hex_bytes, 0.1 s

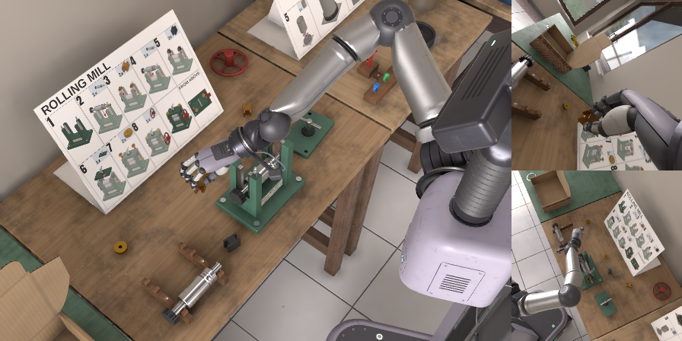R -110 1050 739, -39 92 2, -85 -35 -39, 15, tips 12 28 106, 18 56 107, 3 56 107, -11 70 102. Base. Camera 1241, 0 81 59, 100 0 0

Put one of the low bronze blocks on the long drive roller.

7F071B79D89889A712FE1800800800800800800800800800800800800800800800
